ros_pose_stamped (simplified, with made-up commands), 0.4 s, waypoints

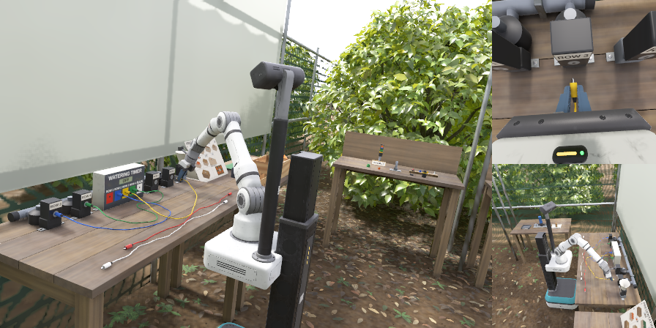R 668 -321 68, 43 3 -90, 7 -100 0, 12. Base. Camera -535 1355 620, 42 -88 -21, -89 -45 11
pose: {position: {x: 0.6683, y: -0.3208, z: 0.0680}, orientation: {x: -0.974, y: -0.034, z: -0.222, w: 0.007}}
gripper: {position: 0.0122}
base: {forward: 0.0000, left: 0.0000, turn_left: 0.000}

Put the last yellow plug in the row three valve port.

pose: {position: {x: 0.6746, y: -0.3225, z: 0.0685}, orientation: {x: -0.974, y: -0.031, z: -0.222, w: 0.006}}
gripper: {position: 0.0001}
base: {forward: 0.0002, left: 0.0000, turn_left: 0.000}
